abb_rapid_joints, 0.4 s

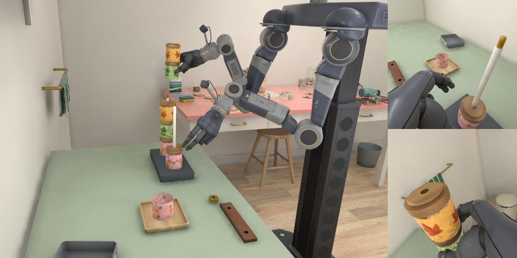R joints 16 24 -28 125 -24 -94 94, 522 -228 1132, 78 25 -58, 30 -95 -1, 51, tips 16 13 125, 24 78 125, 6 79 125, -10 43 56, -22 42 51. L joints -34 14 -1 95 -45 -81 112, 533 72 933, 59 -25 -77, -38 -92 0, 82, tips 15 2 124, 24 -95 125, 6 -95 125, -10 -40 66, -21 -39 59. Torso joints 643. Base. Camera 838 1118 1344, -28 -91 -32, -96 28 3
T_ROB_R: MoveAbsJ [15.5,24.2,-27.5,125.3,-24.4,-93.8,93.6], vmax, fine, tool0;
T_ROB_R: g_MoveTo 50.6;
T_ROB_R: Set_thumb [15.5,13.1,124.5];
T_ROB_R: Set_index [23.7,78.3,125.2];
T_ROB_R: Set_middle [6.3,79.0,124.9];
T_ROB_R: Set_ring [-10.4,42.6,55.6];
T_ROB_R: Set_little [-21.9,41.7,50.7];
T_ROB_L: MoveAbsJ [-33.7,14.2,-0.8,94.6,-44.6,-80.9,111.9], vmax, fine, tool0;
T_ROB_L: g_MoveTo 82.1;
T_ROB_L: Set_thumb [15.0,1.7,124.3];
T_ROB_L: Set_index [23.9,-95.3,125.2];
T_ROB_L: Set_middle [6.0,-95.3,125.0];
T_ROB_L: Set_ring [-9.6,-40.1,65.7];
T_ROB_L: Set_little [-21.4,-38.8,59.4];
Set_torso [642.6];
Set_base [0.0,0.0,0.0];

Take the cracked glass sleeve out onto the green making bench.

T_ROB_R: MoveAbsJ [15.1,24.3,-27.7,125.3,-24.8,-94.0,93.9], vmax, fine, tool0;
T_ROB_R: g_MoveTo 35.6;
T_ROB_R: Set_thumb [18.2,47.8,116.3];
T_ROB_R: Set_index [21.8,61.7,122.5];
T_ROB_R: Set_middle [5.4,60.3,120.2];
T_ROB_R: Set_ring [-10.6,42.9,55.3];
T_ROB_R: Set_little [-21.5,41.7,50.6];
T_ROB_L: MoveAbsJ [-33.7,14.1,-0.8,94.9,-44.6,-80.9,111.8], vmax, fine, tool0;
T_ROB_L: Set_thumb [15.0,1.6,124.3];
T_ROB_L: Set_index [23.9,-95.5,125.1];
T_ROB_L: Set_middle [5.9,-95.5,125.0];
T_ROB_L: Set_ring [-9.6,-40.0,65.6];
T_ROB_L: Set_little [-21.2,-38.7,59.4];
